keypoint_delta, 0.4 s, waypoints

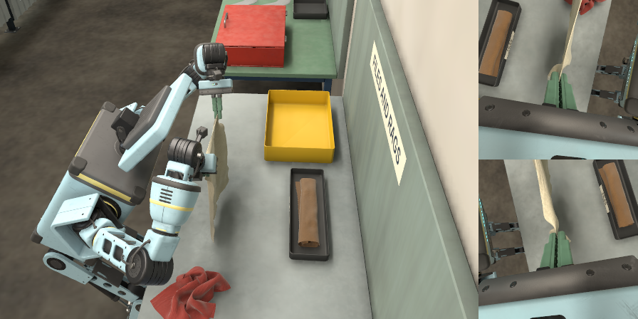R -125 944 1036, 16 83 53, 98 -9 -15, 2. L -97 945 1325, 5 83 -56, -100 8 3, 2. Base. Camera 1276, -2 65 76, 100 3 0

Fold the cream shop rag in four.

R500500500504499499495500500 L500500500504499500495500501
